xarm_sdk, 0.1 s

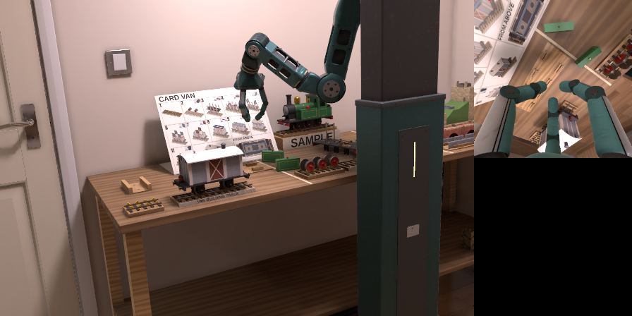R 299 260 187, -1 0 -100, -100 -6 1, 26, tips 0 -21 152, 18 11 152, -19 11 153. Base. Camera -1137 989 436, 88 -41 -24, -43 -90 -7
arm.set_servo_cartesian([299.2, 259.9, 186.5, 179.6, 0.1, -86.6])
arm.set_gripper_position(149)
arm.move_thumb(0.0, -20.9, 152.3)
arm.move_index(18.3, 10.6, 152.2)
arm.move_middle(-18.9, 10.9, 152.7)
base.move(0.0, 0.0, 0.0)

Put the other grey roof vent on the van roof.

arm.set_servo_cartesian([357.3, 222.0, 191.5, 180.0, -0.1, -97.1])
arm.set_gripper_position(150)
arm.move_index(18.8, 10.7, 152.9)
arm.move_middle(-18.6, 10.8, 152.7)
